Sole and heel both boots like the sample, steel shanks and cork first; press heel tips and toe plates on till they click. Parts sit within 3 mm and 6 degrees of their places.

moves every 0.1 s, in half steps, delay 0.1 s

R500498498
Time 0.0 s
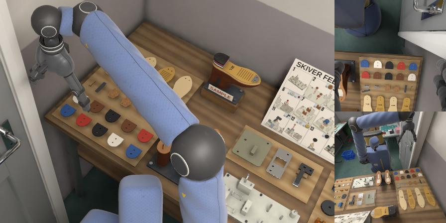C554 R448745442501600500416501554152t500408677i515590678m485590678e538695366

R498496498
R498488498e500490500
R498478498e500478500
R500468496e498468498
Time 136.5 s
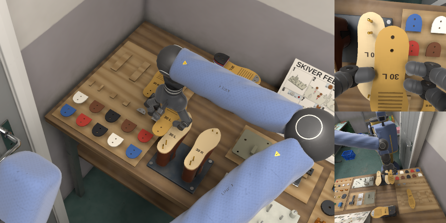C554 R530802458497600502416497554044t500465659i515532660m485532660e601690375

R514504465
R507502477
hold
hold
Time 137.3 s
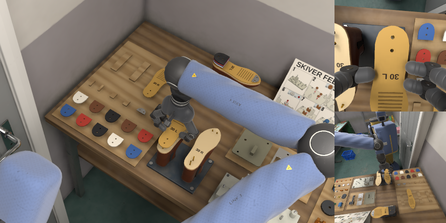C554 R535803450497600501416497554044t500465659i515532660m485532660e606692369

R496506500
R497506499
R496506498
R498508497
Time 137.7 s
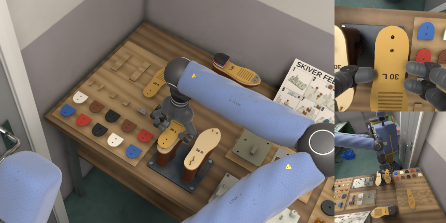C554 R534805450497600501417497555044t500465659i515532660m485532660e607693370

R499508498
R497508499
R497506499
R497506499
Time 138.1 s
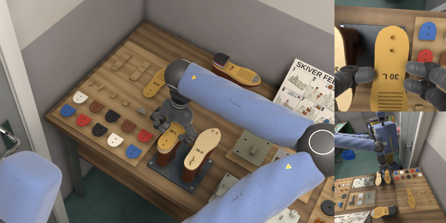C554 R534808450497600501417497555044t500465659i515532660m485532660e607694371

R497506499e502504499
R497508499e502502499
R496506498
R498506497
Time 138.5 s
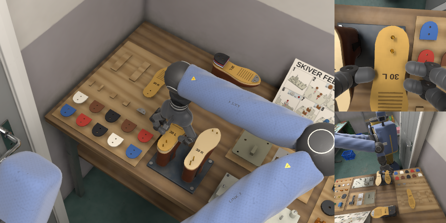C554 R534809450497600501417497555044t500465659i515532660m485532660e607694371

R499508498
hold
R497500499
Ri500493498
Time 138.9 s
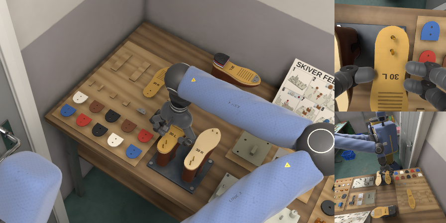C554 R534811450497600501417497555044t500465659i515532660m485532660e607695372

hold
hold
Rt500505498i500496499m500496499
Rt500499500i500499500m500499500
Rt500499501i500502500m500502500
Rt500498503i500503500m500503500
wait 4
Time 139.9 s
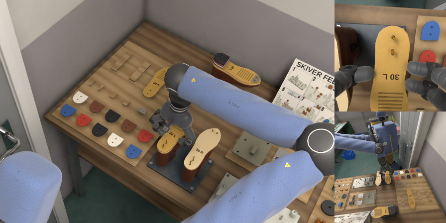C554 R534811450497600501417497555050t500463662i515535661m485536661e607695372

Ri500502503m500502503
Rt500500499
R497492499m500501502
R497486502
R496476509
R494468520t500499500
R490464537
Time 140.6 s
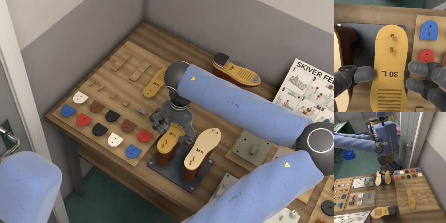C554 R534809451497600501417497555051t500463661i515537663m485537663e607694372

R488464557
R485472575e460484546
R482486589e451488561
R480504597501498497500e449500574
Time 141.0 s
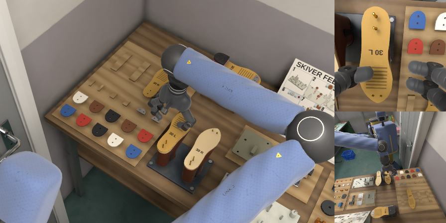C554 R532802463497600501417497555052t500462661i515537663m485537663e600691379

R481522599e451514580
R481534599e454526581
R482542596e453532579
R484548595503500498500e450536578
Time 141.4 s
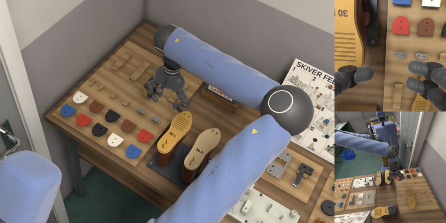C554 R528807488498600499416499554052t500462661i515537663m485537663e584693400

R483550593e448540579
R481552594503498498500e445544579
R483554593e442548576
R485552589e441550572
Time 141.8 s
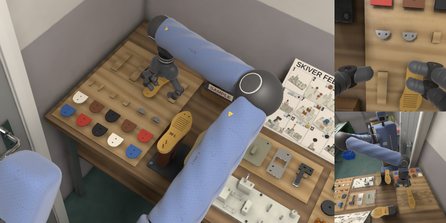C554 R524817507499600499416499554052t500462661i515537663m485537663e575699413

R485548585503500498500
R484540573
R489532558
R493522542
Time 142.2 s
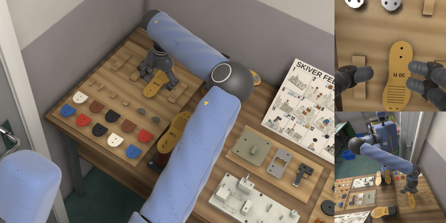C554 R521828526499600499416500554052t500462661i515537663m485537663e561709427

R494514525
R496506512
R498500504
hold
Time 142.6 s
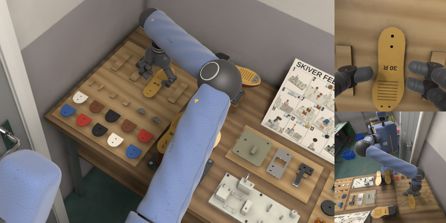C554 R520832532500600500416500554052t500462661i515537663m485537663e557713432

hold
R497502499t500501499
R496510498i500499499m500499499
R498520497497500499500
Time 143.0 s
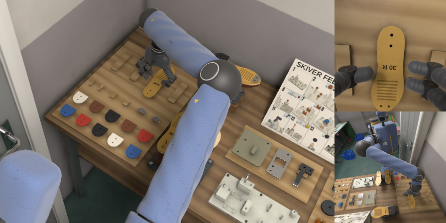C554 R520833533500600501416499554051t500463661i515537663m485537663e557714432

R498528497i500499499m500499499
R496528498e493520511
R498524497
R497512499
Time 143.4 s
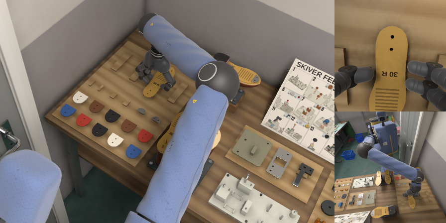C554 R520840532500600499416500554050t500463660i515536662m485536662e556717433

R499506498
hold
hold
hold
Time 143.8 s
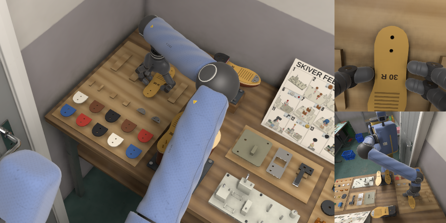C554 R520841532500600500416500554050t500463660i515536662m485536662e556718434

hold
Rt500502498i500498498
Rt500505498i500495498
hold
Ri500495500
Rt500498501i500499500m500499500
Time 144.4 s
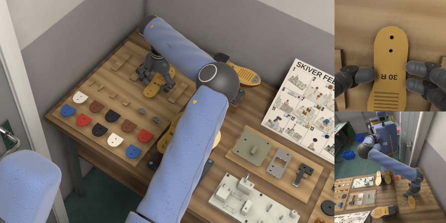C554 R520841532500600499416500554046t500465659i515532660m485535662e556718434

Rt500502500i500496499m500496499
Rt500504499i500496498m500495499
R497490499t500503499i500498499m500497499
R497482499t500503498i500498499
R498466497t500504498i500497499m500498499
R499448491t500506497i500494499m500496498
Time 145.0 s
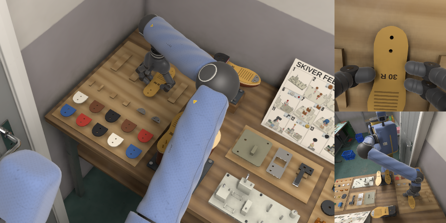C554 R520840532500600499416500554044t500466659i515531660m485533661e556717433

R504434481
R509428469t500507497m500495497e514458473
R515426453i500493498m500494498e526452463
R521430435t500508497e541454453
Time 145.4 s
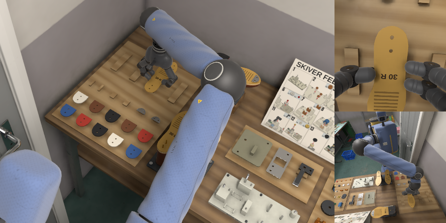C554 R522825527500600500416500554044t500466659i515531661m485534661e561706426

R527440419e556458442
R533452409t500509496i500492497m500493497e563466435
R534460403e565470431
R533462402t500510496i500491497m500492497
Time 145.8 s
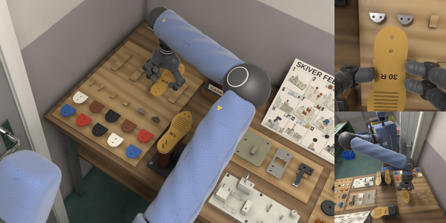C554 R528814512500600500416500554044t500466659i515531661m485533661e572698414

R533464402
R535468401
R537472397e561484420
R536476395e557486417
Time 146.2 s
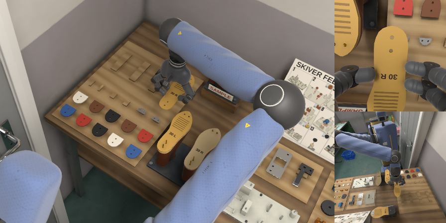C554 R536807491500600501416500554044t500466659i515531661m485533661e588693396

R536480395e557494417
R537486397e557502417
R537492397e557508417
R536496395e555514414
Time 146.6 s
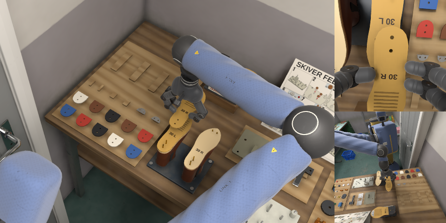C554 R546803465500600501416500554044t500466659i515531661m485533661e604691372

R533498402e550516417
R532498407e546520419
R528498419e539518431
R521498435
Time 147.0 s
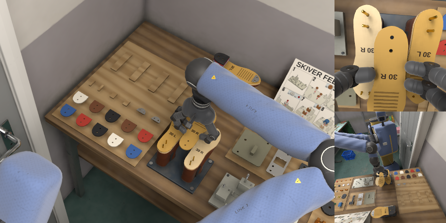C554 R553803446500600501416500554044t500466659i515531661m485533661e612693357

R514498458
R507498474
R502498487t500511495i500490496m500493498
hold
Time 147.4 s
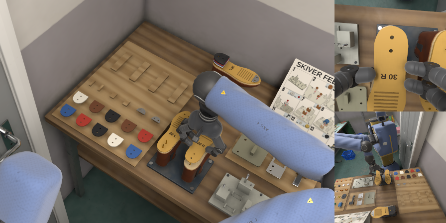C554 R557803436500600500416500554044t500466659i515531661m485533661e617696348

hold
hold
R496498498503500501500
R496498498505500504500
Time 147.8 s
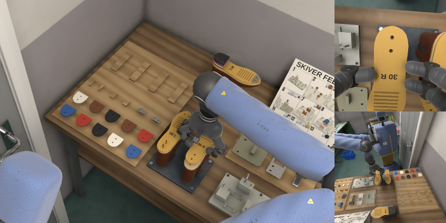C554 R557803436500600500416500554044t500466659i515531661m485533661e617696348

R499502498
R499506498
R497508499
R497506499
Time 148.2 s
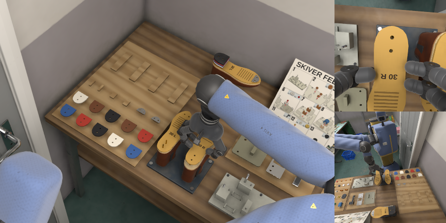C554 R557804436498600502416497554044t500466659i515531661m485533661e619698346

R496506498
R497508499
R497508499
R499506498
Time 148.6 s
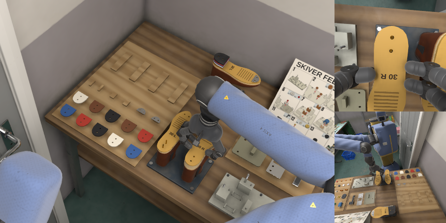C554 R557807436498600501416497554044t500466659i515531661m485533661e620699347

R499506498
R497508499502498499500
R497508499e503506498
R497506499e502504496
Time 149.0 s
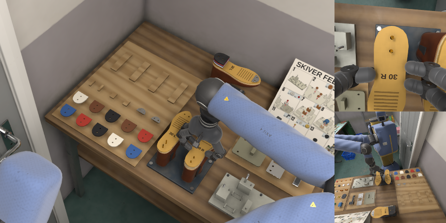C554 R557809436498600502415497553044t500466659i515531660m485533661e620700347

R497508499e503506498
R497508499
R497504499
hold
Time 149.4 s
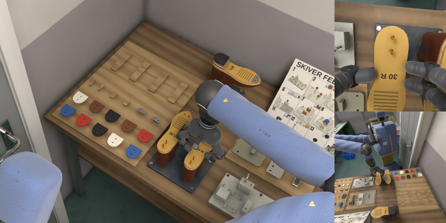C554 R557811436498600502415497553044t500466659i515531661m485533661e620700348

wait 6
Rt500507497i500492497m500496499
Rt500502499i500498499m500499500
Rt500499500i500501500m500501502
Rt500497500i500503500m500502504
Rm500503504
Rm500502503
R499496498
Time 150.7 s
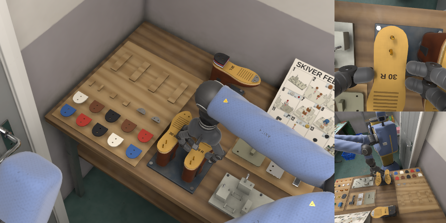C554 R557811436498600502415497553049t500463659i515534661m485537665e620701348

Ri500501500m500500499
R496494498m500499498
R494488499
R492480503m500499497
R484470508500498500500m500499496
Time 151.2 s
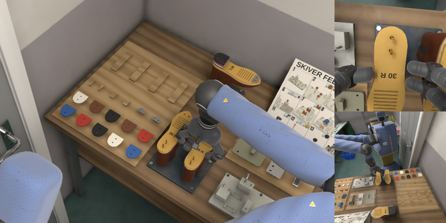C554 R557810436498600502415497553049t500463659i515535661m485535664e620700347

R473466514500492500500m500499497
R461464524500486500500m500500499
R448468534500480500500e467468542
R437480542500474500500
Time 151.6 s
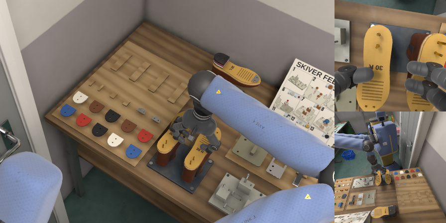C554 R549802441498600502410497544049t500463659i515535661m485534661e614693354

R428492547500470500500
R423504550500466500500t500501500e455482575
R421514551502462499500e451484577
R421518551502462499500e453494579
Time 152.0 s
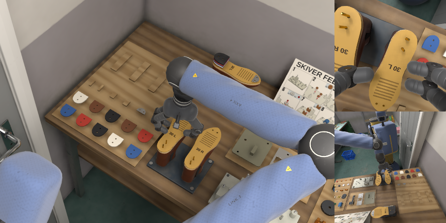C554 R532803452499600501402499519048t500464659i515535661m485534661e602688371

R423520550500462500500e453500579
R423522550501462502500e450502576
R423524550503464501500e447502573
R423522550503464501500e444504573
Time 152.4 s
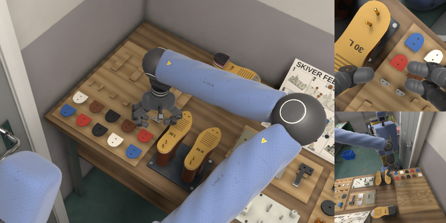C554 R518808462499600500400499494048t500464659i515535661m485534661e592687385

R423522550502462499500e441508572
R421522551502462499500e437508570
R421524551503462501500e435510566
R423522550503464501500e435510562
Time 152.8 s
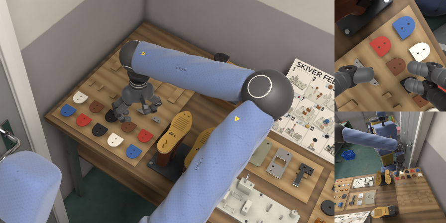C554 R501813474500600500406500466048t500464659i515535661m485534661e577687401

R423524550500464500500e432512561
R425522549500464500500e431514559
R423522550503462501500e429514556
R425524549503464501500e427516553
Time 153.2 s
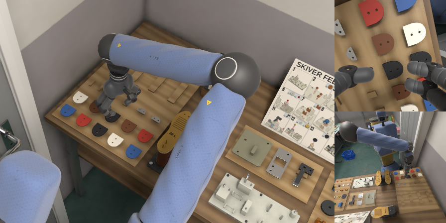C554 R484819485500600499420499441048t500464659i515535661m485534661e561688415

R426528548503464501500
R433532544503466501500
R441534537502472499500
R454530529502478499500
